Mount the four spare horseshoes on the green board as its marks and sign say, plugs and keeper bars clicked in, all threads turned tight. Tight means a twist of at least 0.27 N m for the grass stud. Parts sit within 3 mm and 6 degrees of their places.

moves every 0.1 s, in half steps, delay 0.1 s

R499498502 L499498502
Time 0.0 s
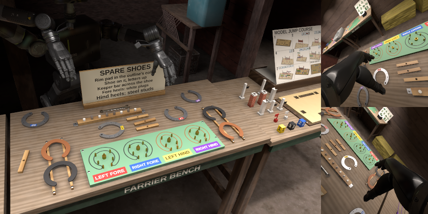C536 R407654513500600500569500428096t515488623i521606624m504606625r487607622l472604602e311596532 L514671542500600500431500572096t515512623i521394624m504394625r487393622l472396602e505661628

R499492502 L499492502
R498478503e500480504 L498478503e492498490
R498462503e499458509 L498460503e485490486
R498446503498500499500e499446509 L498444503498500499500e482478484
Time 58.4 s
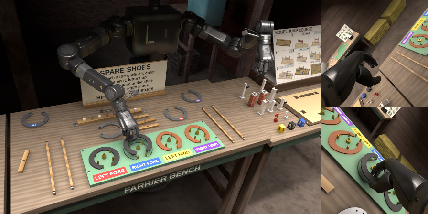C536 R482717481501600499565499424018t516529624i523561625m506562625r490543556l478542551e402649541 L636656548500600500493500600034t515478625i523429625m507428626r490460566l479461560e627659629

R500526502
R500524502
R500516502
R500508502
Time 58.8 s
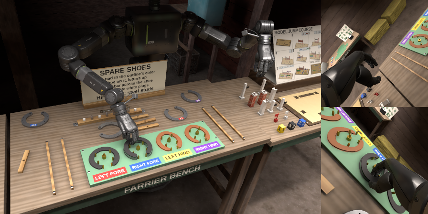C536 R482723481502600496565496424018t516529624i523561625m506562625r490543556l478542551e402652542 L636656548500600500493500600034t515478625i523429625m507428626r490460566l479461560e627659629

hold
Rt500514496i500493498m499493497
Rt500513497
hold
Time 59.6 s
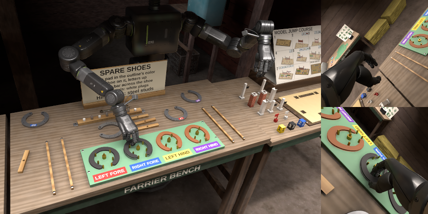C536 R482724481502600496565496424019t516529624i524562626m506563625r490543556l478542551e402652542 L636656548500600500493500600034t515478625i523429625m507428626r490460566l479461560e627659629

Rt500498500i500502500m500502500
Rt500497500i500503500m500502500
Rt500492501i500508500m500507500r500498503l500498503
Rt499491501r500497504
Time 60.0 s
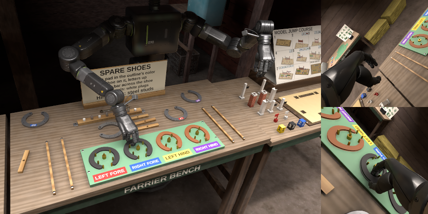C536 R482724481502600496565496424023t516528623i524565626m506566626r490543556l478542551e402652542 L636656548500600500493500600034t515478625i523429625m507428626r490460566l479461560e627659629

Rt499491501r500498507l501498506
Rt499492501l501500504
R498494502r500500504l501500502
R498484502t499495501r500500502l500500502
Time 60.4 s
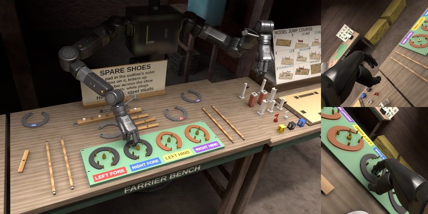C536 R482724481502600496565496424036t516521624i524572626m506572626r490540563l479540556e402652542 L636656548500600500493500600034t515478625i523429625m507428626r490460566l479461560e627659629

R500468502t499498500r500500502
R500452502t500504500r500500502l500500502
R500438500t500506500
R500428500
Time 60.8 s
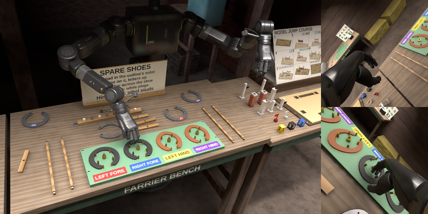C536 R482719481502600496565496424040t515517625i524572626m506572626r490540565l478540558e401650542 L636656548500600500493500600034t515478625i523429625m507428626r490460566l479461560e627659629

R500438502l501499501
R500466502
hold
hold
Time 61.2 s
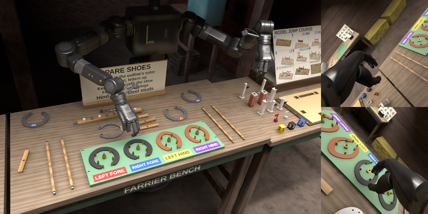C536 R482708481502600496565495424035t515522625i524572626m506572626r490540566l479539560e399647543 L636656548500600500493500600034t515478625i523429625m507428626r490460566l479461560e627659629

Re500492498
Re501484496
Re501474494
Re504466491
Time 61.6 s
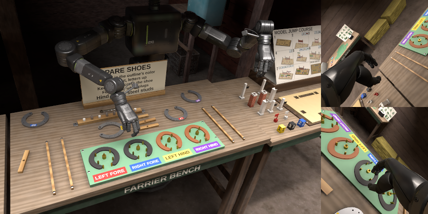C536 R482708481502600496565496424035t515522625i524572626m506572626r490540566l479539560e399645542 L636656548500600500493500600034t515478625i523429625m507428626r490460566l479461560e627659629

Re507464489
R500498502e504464493
Re509464490
Re508466492
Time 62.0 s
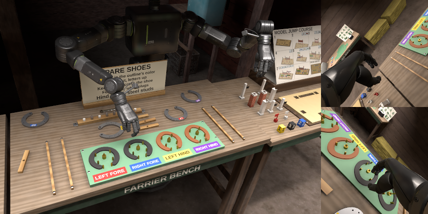C536 R482708481502600496565496424035t515522625i524572626m506572626r490540566l479539560e400639540 L636656548500600500493500600034t515478625i523429625m507428626r490460566l479461560e627659629

Re508468492
Re510464490
Re510470490
hold
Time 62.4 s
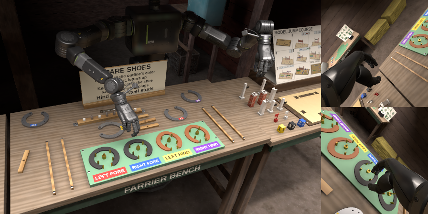C536 R482708481502600496565496424035t515522625i524572626m506572626r490540566l479539560e402632539 L636656548500600500493500600034t515478625i523429625m507428626r490460566l479461560e627659629

hold
hold
hold
hold
